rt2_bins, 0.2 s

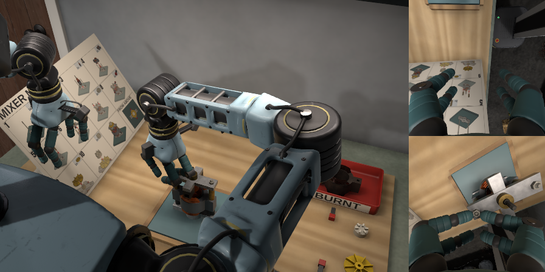R 441 -28 144, 0 0 -100, -49 -87 0, 9, tips 19 -13 109, 19 12 108, -19 12 109, -19 -12 109. L 391 194 215, 1 -1 -100, -100 6 -1, 74, tips 18 45 131, 19 -45 131, -19 -45 131, -19 45 131. Base. Camera -116 -324 780, 72 27 -64, 34 -94 -1

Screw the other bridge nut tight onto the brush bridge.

0 128 128 128 128 128 128 255 128 132 128 128 125 128 128 124 128 128 132 128 128 128 128 128 128 128 85 128 128 128 128 128 128 128 128 128 128 128 128 128 128 128
